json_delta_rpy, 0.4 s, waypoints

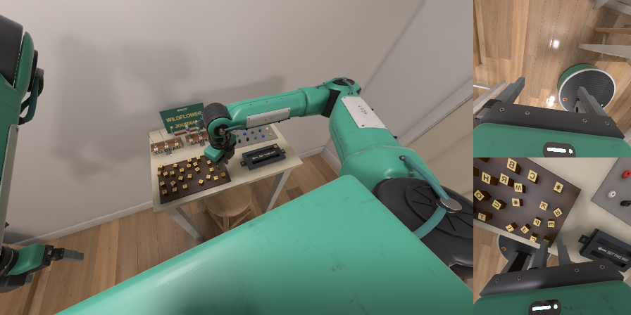R 447 -123 74, 0 -1 -100, 52 -86 1, 20. L 344 420 33, 0 0 -100, 0 -100 0, 110. Base. Head -24 53. Camera 123 -31 561, 54 -25 -80, -41 -91 0

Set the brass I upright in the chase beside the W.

{"right": {"position": {"x": -8.1, "y": 93.2, "z": -5.8}, "rotation": {"roll": 0.0, "pitch": 0.1, "yaw": 12.6}}, "left": {"position": {"x": 0.0, "y": 0.5, "z": -0.3}, "rotation": {"roll": -0.1, "pitch": -0.1, "yaw": 0.0}}, "base": {"forward": 0.1, "left": 0.0, "turn_left": 0.0}}
